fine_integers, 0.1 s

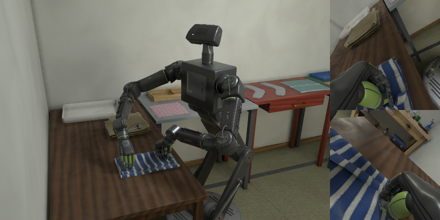R 516 -36 23, 1 3 -100, 22 97 3, 2, tips 15 41 122, 21 57 124, 4 58 125, -13 59 122, -28 61 109. L 308 -1 17, -1 0 -100, 6 100 0, 8, tips 15 -35 125, 21 -58 126, 4 -59 126, -13 -59 121, -28 -61 109. Base. Camera 1174 1239 899, -53 -76 -37, -82 58 -1
51563,-3578,2300,3509,31148,438,218,1543,4064,12193,2093,5724,12398,412,5842,12453,-1258,5948,12169,-2807,6149,10937,30813,-74,1676,-943,-31305,51,830,1506,-3521,12460,2136,-5837,12567,441,-5865,12563,-1266,-5926,12141,-2769,-6112,10923,0,0,0

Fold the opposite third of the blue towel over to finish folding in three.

51537,-3615,1882,3508,31127,535,0,1643,4464,12093,2093,5424,12398,412,5742,12453,-1260,5908,12170,-2801,6144,10939,30788,-51,1580,-951,-31298,36,944,1495,-3470,12476,2152,-5920,12601,440,-5893,12609,-1264,-5944,12138,-2763,-6120,10921,2,2,-4
